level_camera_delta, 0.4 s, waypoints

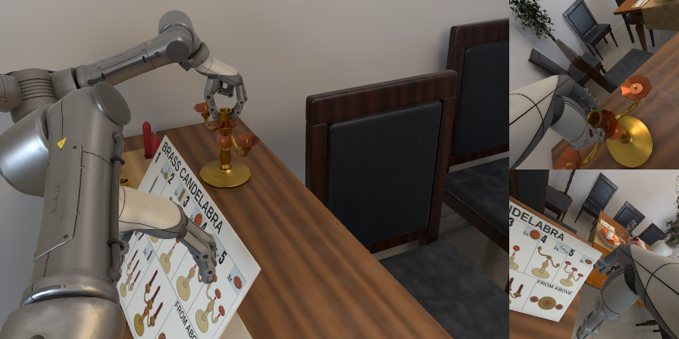R -116 517 573, 1 100 0, 97 -1 25, 104, tips 9 -10 133, 25 112 135, 7 113 135, -11 113 131. L -58 628 1261, -1 100 1, -97 -1 -26, 24, tips 15 -30 134, 26 -71 135, 7 -70 135, -11 -45 61. Base. Camera 806, 1 53 85, 100 -2 0

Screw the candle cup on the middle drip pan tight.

R500500500500500500500 L500501499498581499486t500490498i499508498m500505499r500499499 B500500500
